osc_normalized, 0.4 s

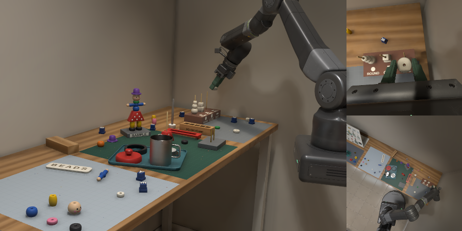R 516 -589 151, 50 -17 -85, -32 -95 0, 33. Base. Camera 310 1356 458, 19 -95 -23, -98 -21 4

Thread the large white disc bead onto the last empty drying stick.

[0.170, -0.052, -0.040, 0.000, 0.000, 0.000, 0.45, 0.000, 0.000, 0.000]
